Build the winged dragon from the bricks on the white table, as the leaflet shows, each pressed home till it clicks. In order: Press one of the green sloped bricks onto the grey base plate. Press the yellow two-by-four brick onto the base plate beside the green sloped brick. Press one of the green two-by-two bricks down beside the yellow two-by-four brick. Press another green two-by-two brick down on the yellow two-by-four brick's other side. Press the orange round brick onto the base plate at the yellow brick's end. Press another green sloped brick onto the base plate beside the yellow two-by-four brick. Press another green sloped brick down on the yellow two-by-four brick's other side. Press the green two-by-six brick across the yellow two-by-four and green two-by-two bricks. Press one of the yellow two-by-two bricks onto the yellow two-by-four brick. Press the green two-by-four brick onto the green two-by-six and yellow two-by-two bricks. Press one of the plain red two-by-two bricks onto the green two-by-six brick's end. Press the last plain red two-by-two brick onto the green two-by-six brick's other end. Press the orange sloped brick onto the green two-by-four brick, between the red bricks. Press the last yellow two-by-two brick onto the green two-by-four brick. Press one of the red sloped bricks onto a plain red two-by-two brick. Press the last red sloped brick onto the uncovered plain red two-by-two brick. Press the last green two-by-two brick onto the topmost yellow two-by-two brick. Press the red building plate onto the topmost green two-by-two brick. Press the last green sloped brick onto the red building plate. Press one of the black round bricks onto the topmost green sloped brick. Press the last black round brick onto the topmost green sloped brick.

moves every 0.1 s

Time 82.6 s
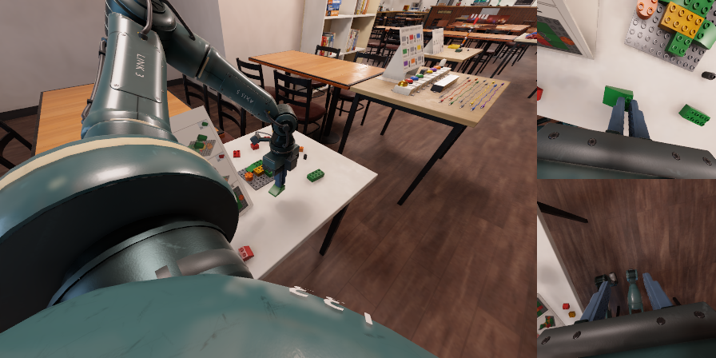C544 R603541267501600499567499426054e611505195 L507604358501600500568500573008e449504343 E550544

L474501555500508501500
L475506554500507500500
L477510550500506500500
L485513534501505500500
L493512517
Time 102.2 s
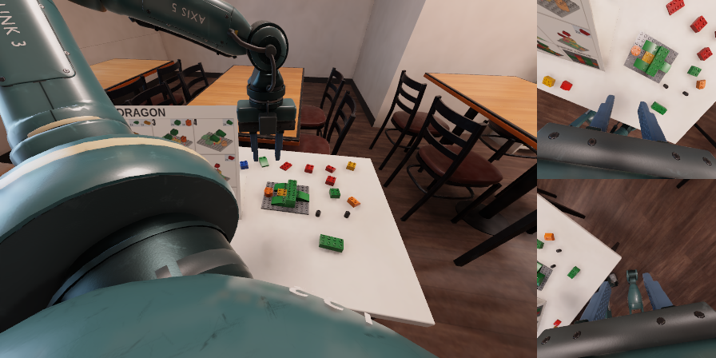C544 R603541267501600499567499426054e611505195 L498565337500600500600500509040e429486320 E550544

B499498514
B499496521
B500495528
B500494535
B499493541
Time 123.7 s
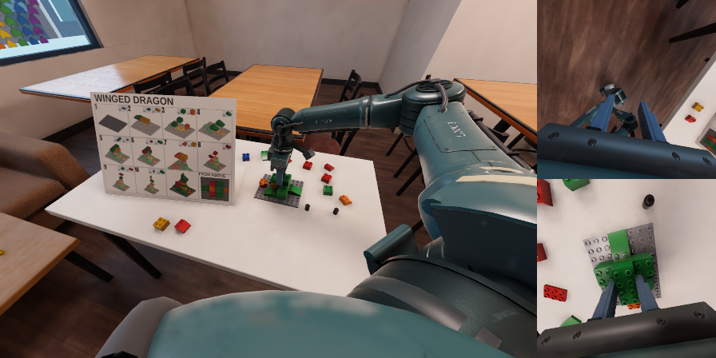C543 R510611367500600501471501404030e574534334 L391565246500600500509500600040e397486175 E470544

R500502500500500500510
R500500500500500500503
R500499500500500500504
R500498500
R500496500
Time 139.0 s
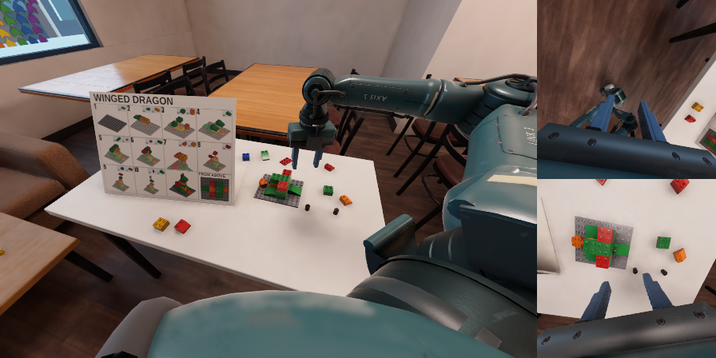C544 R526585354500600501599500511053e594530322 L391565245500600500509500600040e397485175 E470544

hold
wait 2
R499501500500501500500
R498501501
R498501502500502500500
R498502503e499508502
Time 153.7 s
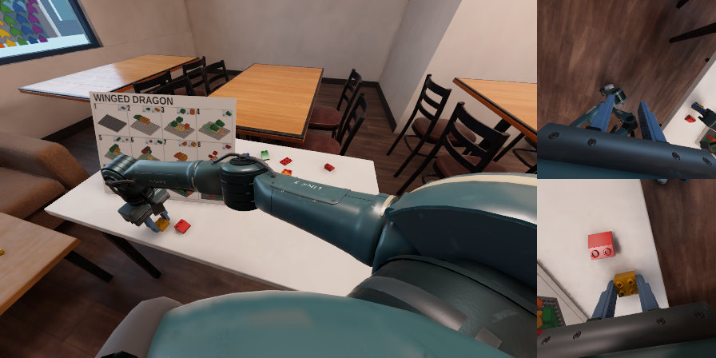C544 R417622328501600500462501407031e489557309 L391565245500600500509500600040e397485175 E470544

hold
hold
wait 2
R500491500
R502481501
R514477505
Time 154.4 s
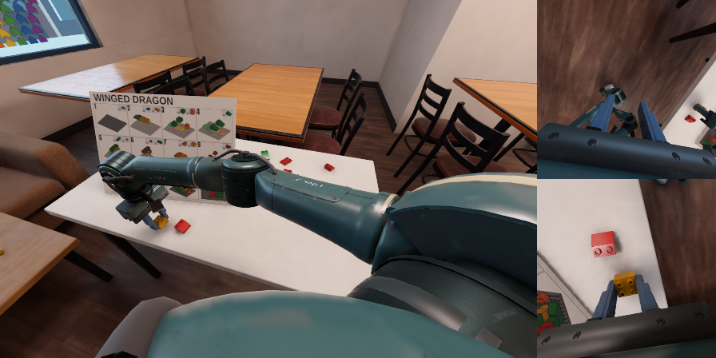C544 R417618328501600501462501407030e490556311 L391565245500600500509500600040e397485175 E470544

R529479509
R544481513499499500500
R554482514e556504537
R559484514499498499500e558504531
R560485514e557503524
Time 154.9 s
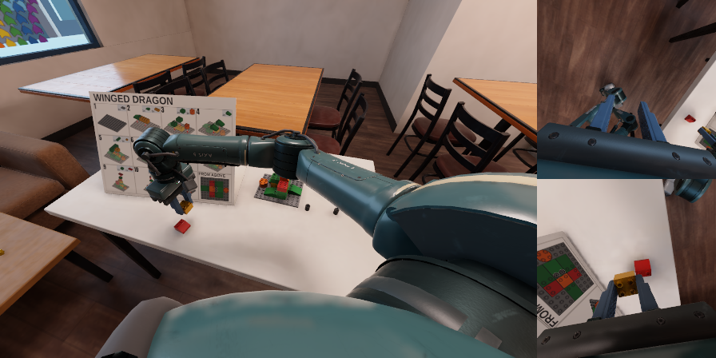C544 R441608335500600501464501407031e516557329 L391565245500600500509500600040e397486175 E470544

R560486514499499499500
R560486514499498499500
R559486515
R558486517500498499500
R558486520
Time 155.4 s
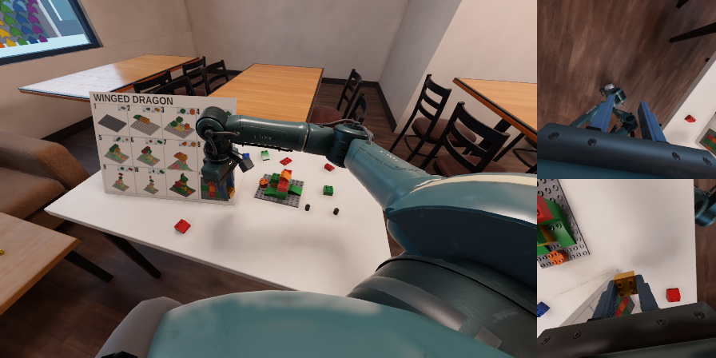C544 R472600343500600500467501406031e546555336 L391565245500600500509500600040e397486175 E470544

R557487523
R556489526499498499500
R553492529
R546498534500499500500
R537504537500499500500
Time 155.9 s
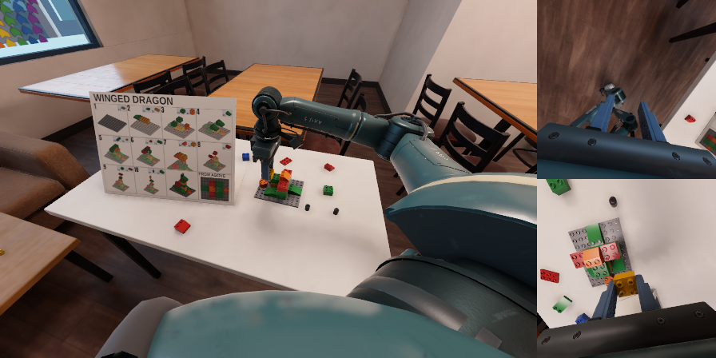C544 R501595358501600500469500405031e571551333 L391565245500600500509500600040e397486175 E470544

R520509531
R504512521
R498509511
hold
R499500500
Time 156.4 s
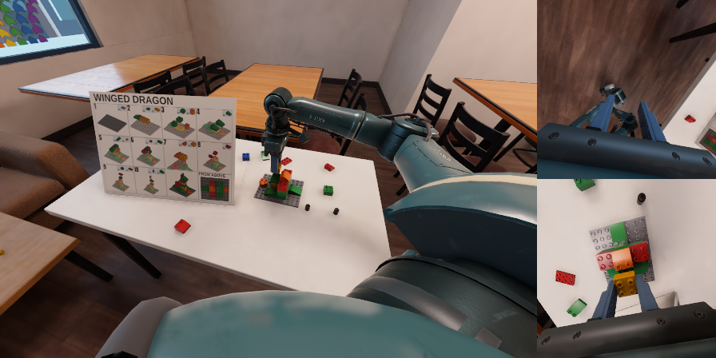C544 R506599368501600499470500405030e572551333 L391565245500600500509500600040e397485175 E470544

hold
hold
hold
R500506500
R500512500
R501514500
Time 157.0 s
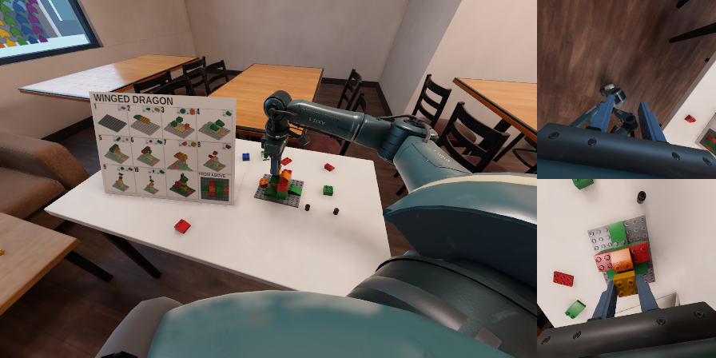C544 R506602368501600499470500405030e572552333 L391565245500600500509500600040e397485175 E470544

R502511500
R502508499
R500505500
R500503500
R500503500
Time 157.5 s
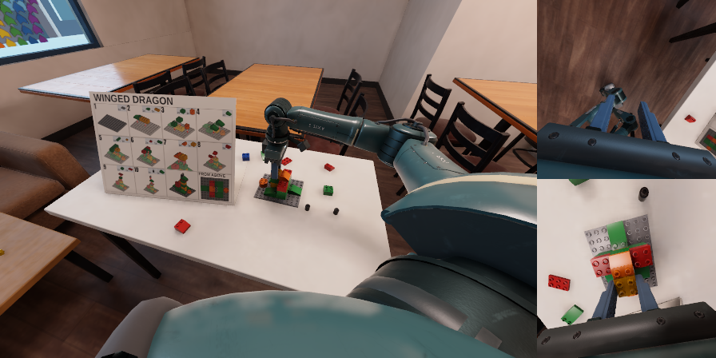C544 R506605368501600500470500405030e572553332 L391565245500600500509500600040e397485175 E470544

R500507500
R500511500
R500511499
R500509499
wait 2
R500505500
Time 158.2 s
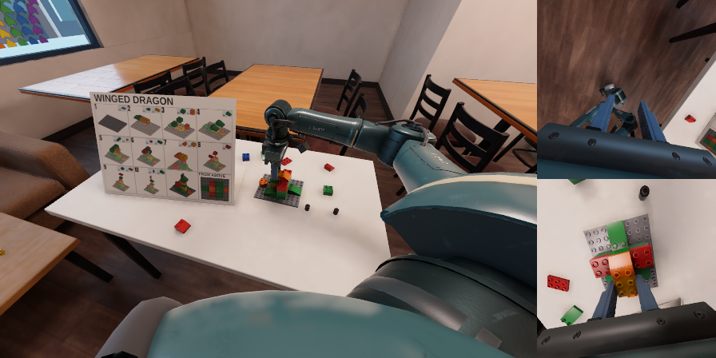C543 R506606368501600500470500405030e572554333 L391565245500600500509500600040e397486175 E470544

R500501500500500500510
R500500500500500500503
R500500500500500500509
R500499500
R500496500
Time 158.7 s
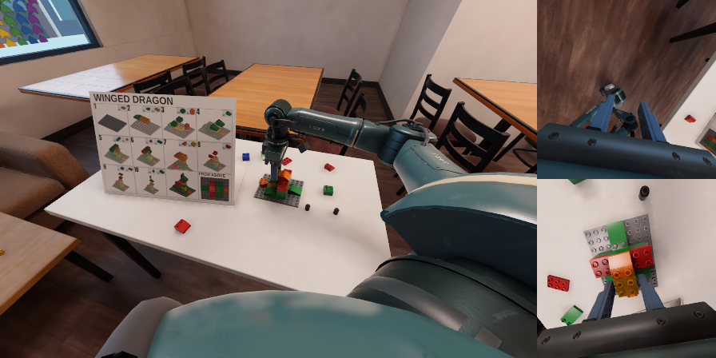C544 R506606368501600500470500405039e572554332 L391565245500600500509500600040e397485175 E470544

R500488500
R502480501500499500514
R513474507500493500500
R528473514500486500500
R543484522500480500500
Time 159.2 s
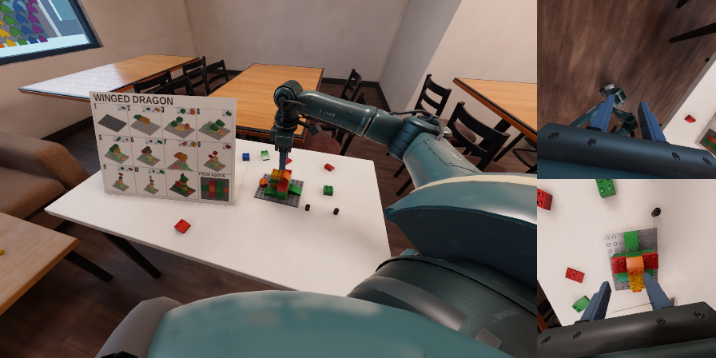C544 R515594372500600500484500401053e576549332 L391565245500600500509500600040e397485175 E470544

R553498527500476500500
R557507530500474500500
R557511530500472500500
R556515529500471500500
R555519528500472499500
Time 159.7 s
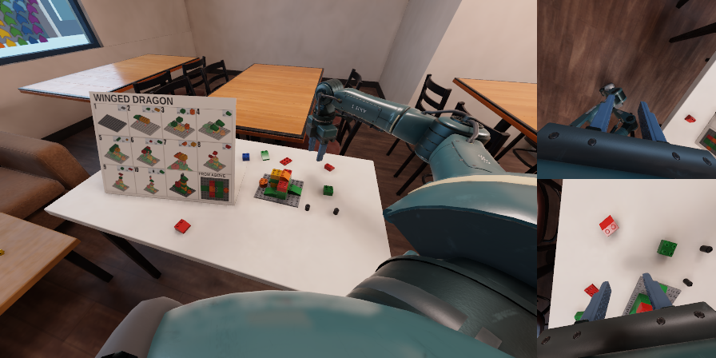C544 R542599386500600499529499404053e587547326 L391565245500600500509500600040e397486175 E470544

R553525527500474499500
R547530524501476500500
R532530516501482500500
R516525508501489499500
R504515503500494499500
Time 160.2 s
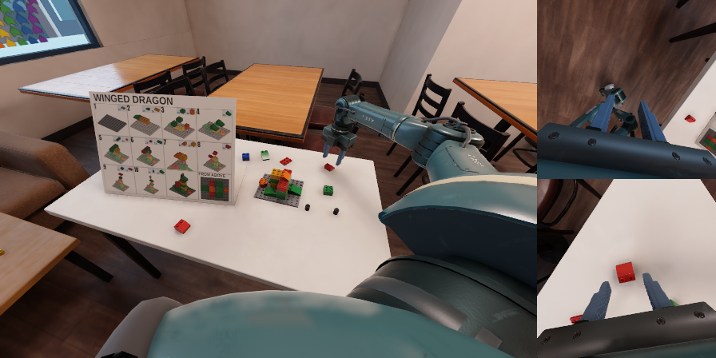C544 R563613396500600499562499421053e587550326 L391565245500600500509500600040e397485175 E470544

R501505501
hold
hold
R499512500
R499523500
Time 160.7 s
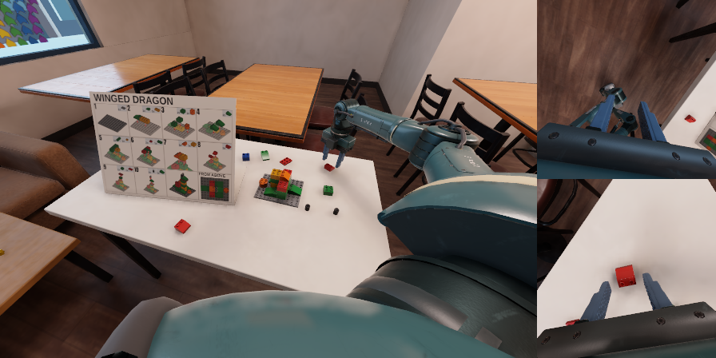C544 R563616397501600499563499422053e586551326 L391565245500600500509500600040e397485175 E470544

R499521500
R500512500
hold
R500501500
R500500500500500500460
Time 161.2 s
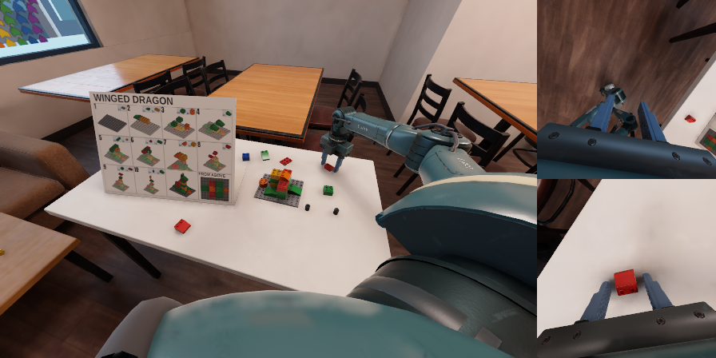C544 R563622397501600499563499422053e584554326 L391565245500600500509500600040e397485175 E470544

R500500500500500500460
R500500500500500500460
R500500500500500500461
hold
hold
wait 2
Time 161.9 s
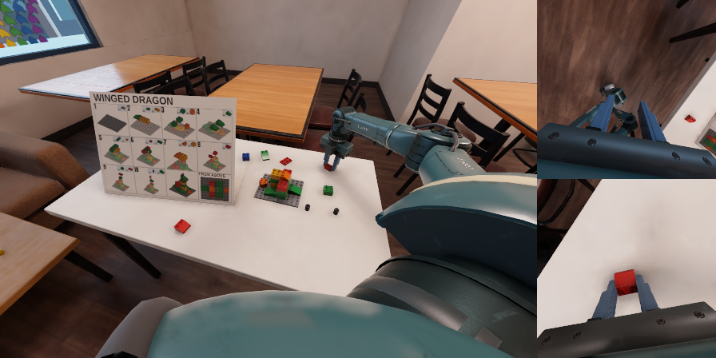C544 R563622397501600499563499422030e584554326 L391565245500600500509500600040e397485175 E470544

R500491500
R499479500500503500500
R497466499500516500500
R494459497500530500500
R486461493500540500500
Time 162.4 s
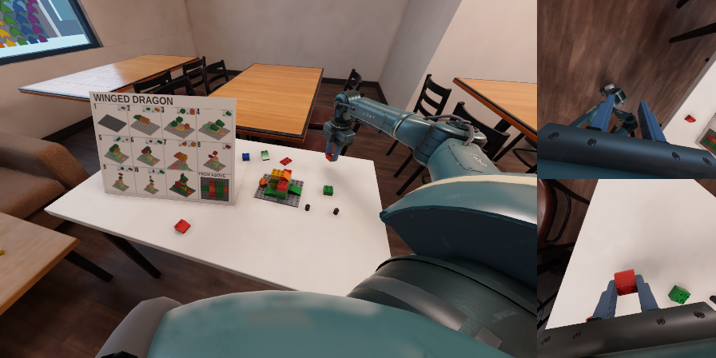C544 R561607396500600500536499407030e587549326 L391565245500600500509500600040e397485175 E470544

R479467489500545500500
R473475487499548500500
R470482485499548500500e499494501
R468489485500548500500
R468493484500548500500
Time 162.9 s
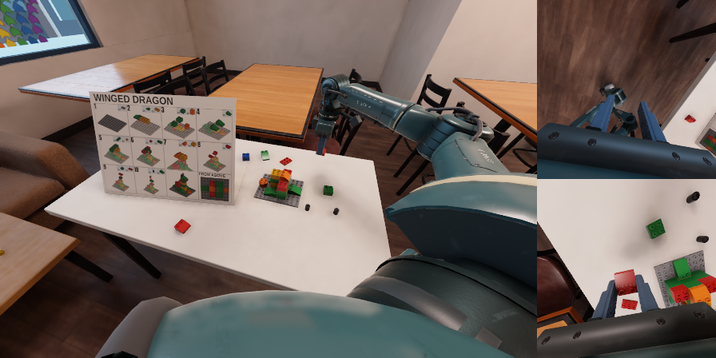C544 R547596389501600499459500409030e587546326 L391565245500600500509500600040e397485175 E470544

R467495484500548500500
R466497484500549500500
R466498484500549501500
R465500483499548501500
R463502482499547500500
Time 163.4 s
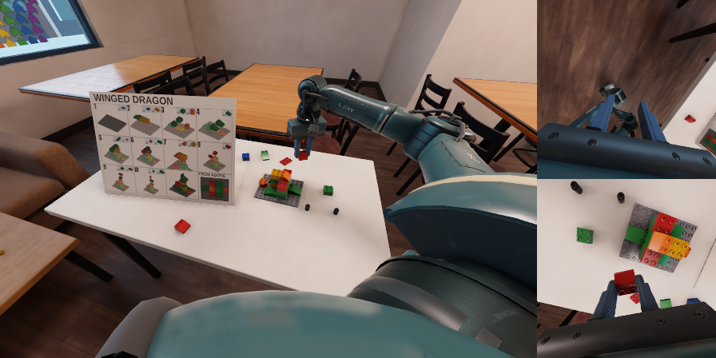C544 R527595379500600499401500485030e582548329 L391565245500600500509500600040e397485175 E470544

R463505482500545500500
R473509487500534500500
R485511493500521500500
R494507497499510500500
hold
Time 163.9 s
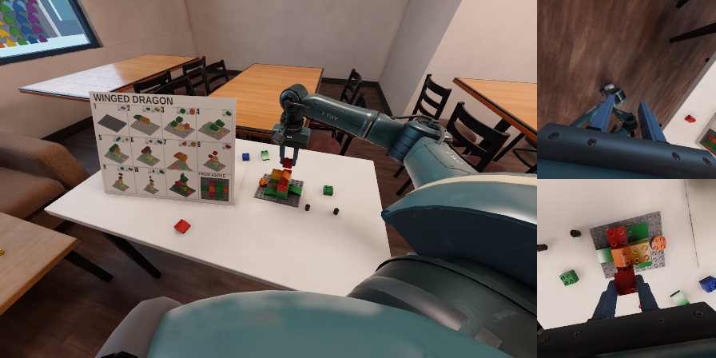C544 R516599374501600499404501529030e577551331 L391565245500600500509500600040e397485175 E470544

R500500500
hold
R501501500
R500506500501500500500
R500512499
R499513499
R500511499
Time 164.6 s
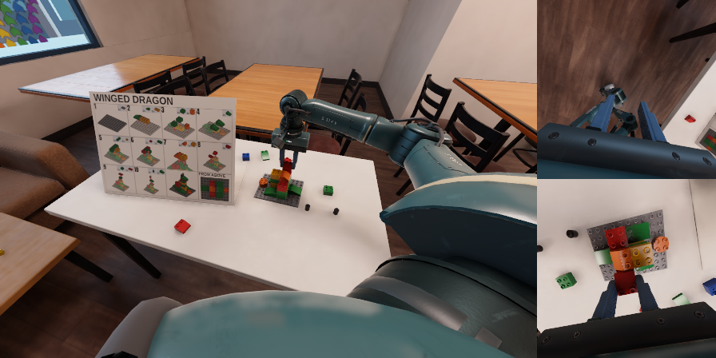C544 R516603374501600500404501529030e577553330 L391565245500600500509500600040e397485175 E470544

R499508499
R500505499
R500504500
R500504500
R500507500
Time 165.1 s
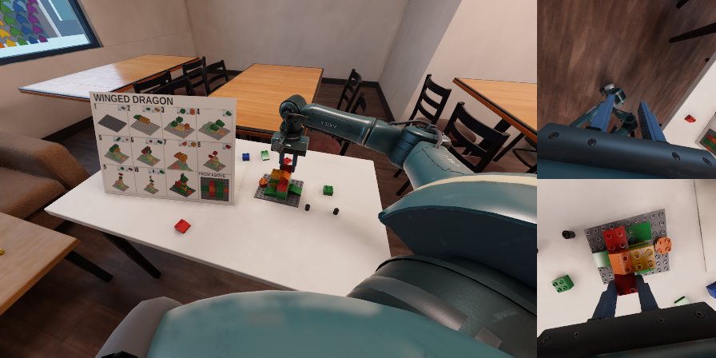C544 R516605374500600500404500529030e577554330 L391565245500600500509500600040e397486175 E470544

R500511500
R500511500
hold
hold
R500505500
R500501500500500500510
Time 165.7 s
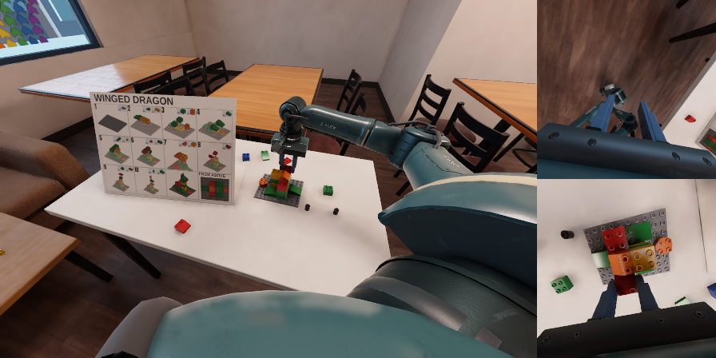C544 R516606374500600500404500529030e577554330 L391565245500600500509500600040e397486175 E470544

R500500500500500500503
R500500500500500500507
R500499500
R500496500
R500488500
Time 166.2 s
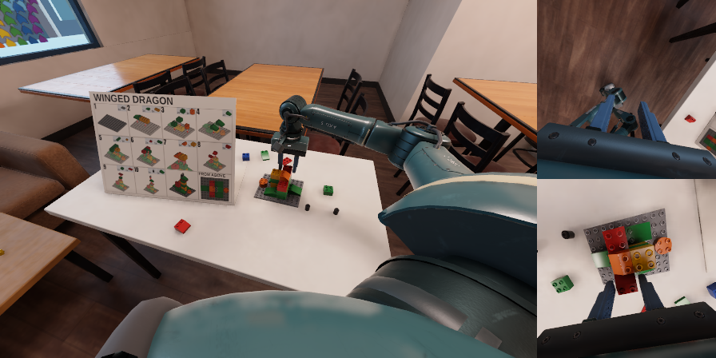C544 R516605374500600500404500529039e577554330 L391565245500600500509500600040e397485175 E470544

R499477499500499500514
R493462496500494500500
R485450492500488500500
R472453485500483500500e482483510
R461463478500481500500e473484512
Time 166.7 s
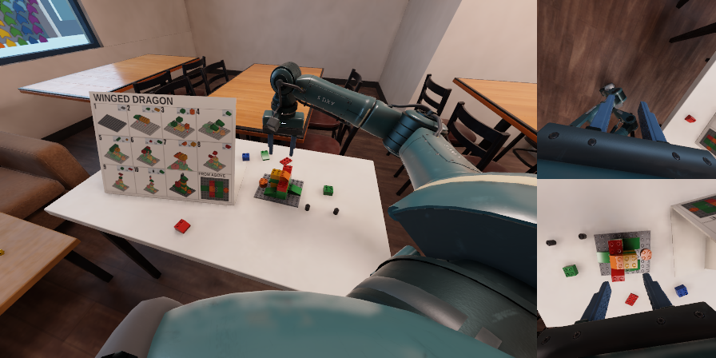C544 R510585370500600500401500513053e573547333 L391565245500600500509500600040e397485175 E470544

R453477473500481499500e470485511
R449487470500480500500e467484510
R447494470499479500500e462484509
R447498470499478500500
R447502470500478500500
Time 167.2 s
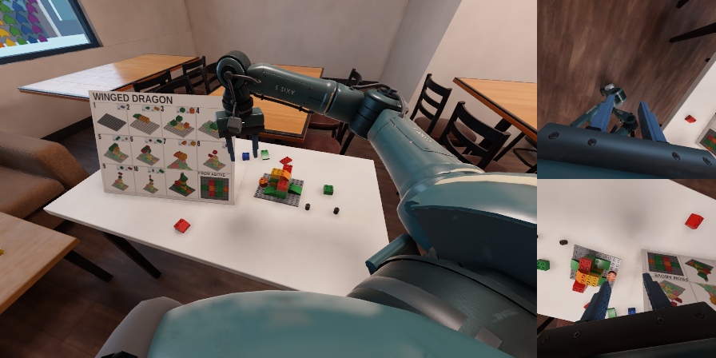C544 R479577353501600500404501471053e553539338 L391565245500600500509500600040e397485175 E470544

R446505469500478500500
R447508470500478500500
R447510470500478501500
R449515471500478501500
R451522472500478500500
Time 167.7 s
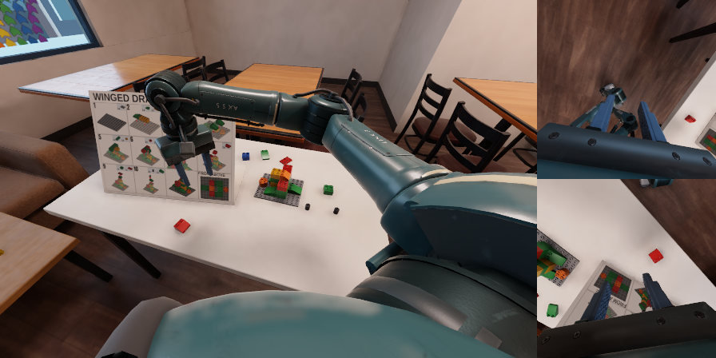C544 R451584337501600500425501434053e527540336 L391565245500600500509500600040e397485175 E470544

R455531475500480500500
R460539478500481501500
R470547483500482501500
R479551488500484501500
R489545494500487501500
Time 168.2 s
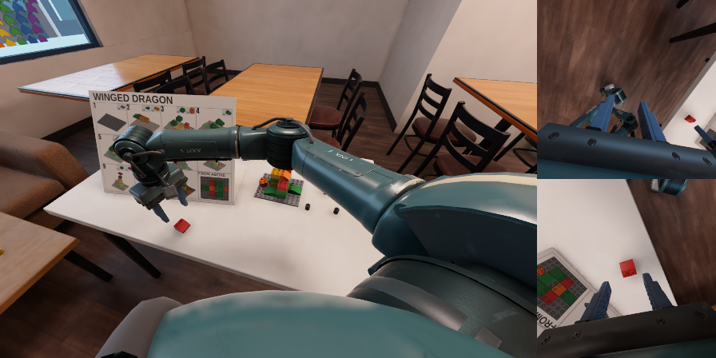C544 R434607327501600500451501413053e509549328 L391565245500600500509500600040e397485175 E470544

R496534498500491501500
R499519500
hold
hold
hold
R500512501
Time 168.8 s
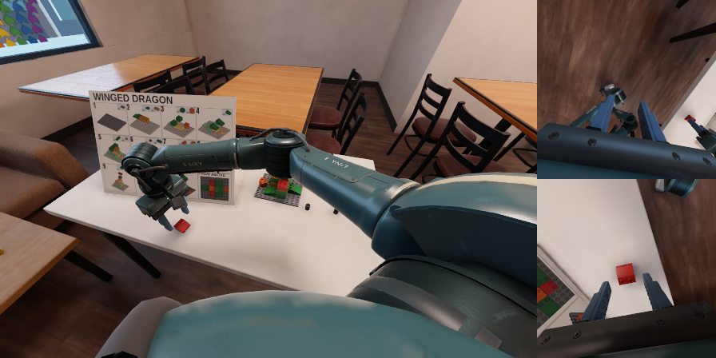C544 R433613327501600500456500410053e508554326 L391565245500600500509500600040e397485175 E470544

R500523501
R500521500
R500511500
R500504500501500500500
hold
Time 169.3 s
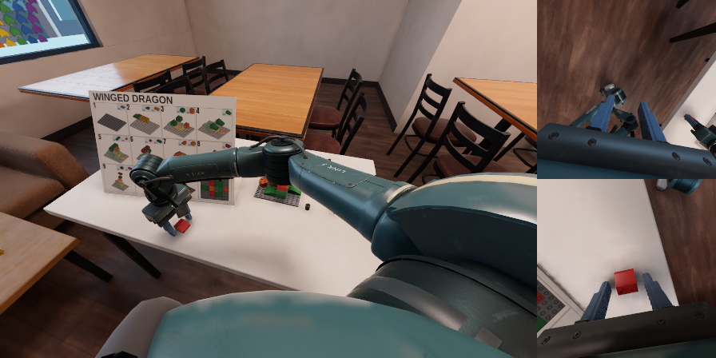C544 R433621327501600501456501410053e507557325 L391565245500600500509500600040e397485174 E470544

hold
R500500500500500500460
R500500500500500500460
R500500500500500500460
R500500500500500500461
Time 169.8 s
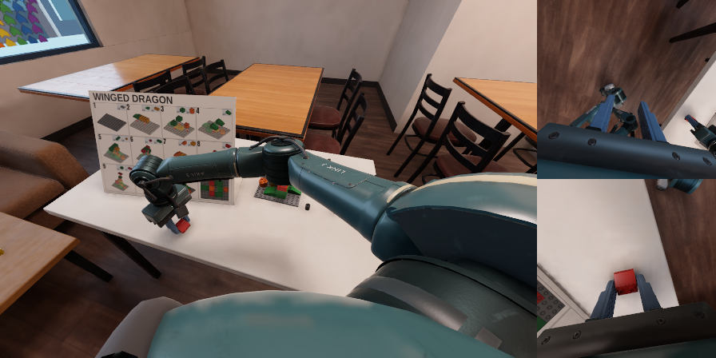C544 R433621327501600501456501410034e507557325 L391565245500600500509500600040e397485175 E470544

hold
hold
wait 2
R500491500
R502480501500499500500
R509468504500492500500
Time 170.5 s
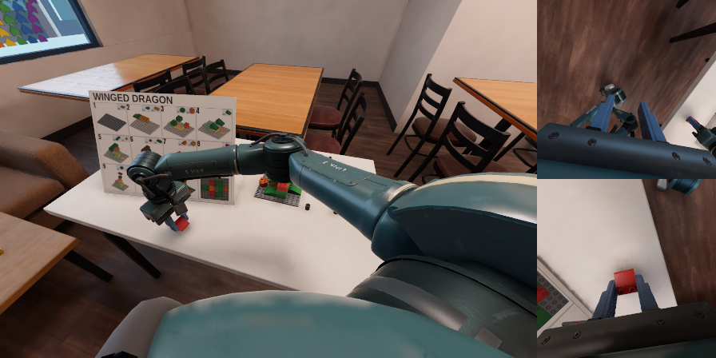C544 R433619327501600501456501410030e508555326 L391565245500600500509500600040e397485174 E470544

R519461507500484500500
R534464513500476500500
R546472518500470499500
R553479520499467499500
R555484521499465499500
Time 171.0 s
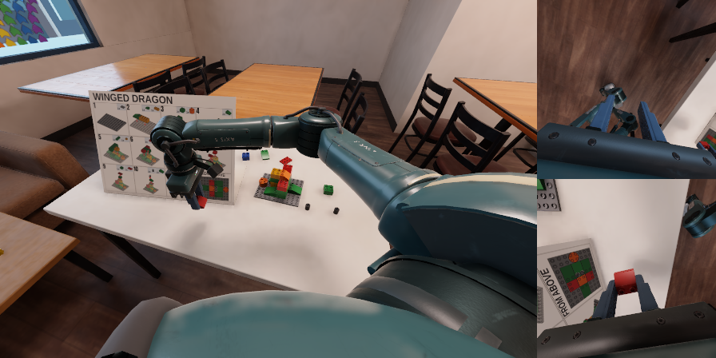C544 R453600334500600501501501400030e528547336 L391565245500600500509500600040e397485174 E470544

R556488521500463499500
R556491521500462499500
R557492522500462499500
R557493522500463499500
R556494522499465499500
